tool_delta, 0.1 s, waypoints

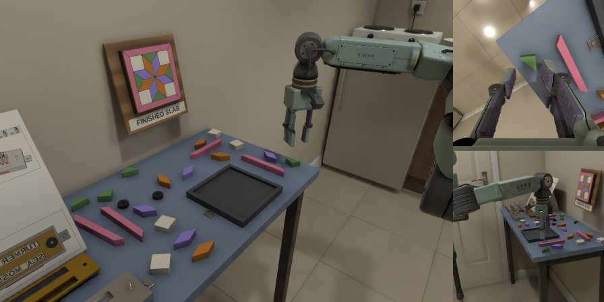R 209 391 799, 1 100 -1, -95 1 -30, 37. Base. Camera 486, 1 48 88, 100 -2 0

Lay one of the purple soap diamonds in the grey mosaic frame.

R463536529499499509499
